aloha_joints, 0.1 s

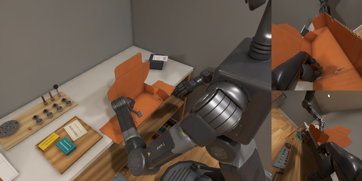R joints -9 40 -7 81 123 -61 -118, 342 -262 789, 38 49 -78, 18 79 58, 80, tips 15 -1 125, 21 94 126, 4 94 126, -12 95 122, -27 93 108. L joints 27 25 -35 88 57 -58 -55, 491 98 839, 29 -1 -96, -24 97 -8, 0, tips 18 -38 124, 23 -50 125, 5 -49 124, -12 -48 121, -27 -50 108. Torso joints 380. Base. Camera -68 613 1639, 53 -56 -64, -75 -66 -5
[0.474, 0.434, -0.617, 1.529, 0.998, -1.015, -0.968, 0.00, 0.018, -0.038, 0.124, 0.023, -0.050, 0.125, 0.005, -0.049, 0.124, -0.012, -0.048, 0.121, -0.027, -0.050, 0.108, -0.159, 0.692, -0.131, 1.407, 2.146, -1.071, -2.067, 0.83, 0.015, -0.001, 0.125, 0.021, 0.094, 0.126, 0.004, 0.094, 0.126, -0.012, 0.095, 0.122, -0.027, 0.093, 0.108, 0.380, 0.000, 0.000, 0.000]

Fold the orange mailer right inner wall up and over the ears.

[0.468, 0.422, -0.630, 1.485, 0.999, -1.001, -0.995, 0.00, 0.019, -0.067, 0.110, 0.020, -0.034, 0.117, 0.005, -0.045, 0.122, -0.012, -0.046, 0.120, -0.027, -0.050, 0.108, -0.046, 0.574, -0.123, 1.074, 2.201, -1.312, -2.359, 0.88, 0.015, -0.003, 0.125, 0.021, 0.096, 0.126, 0.004, 0.097, 0.126, -0.012, 0.097, 0.121, -0.027, 0.098, 0.106, 0.380, 0.000, 0.000, 0.001]
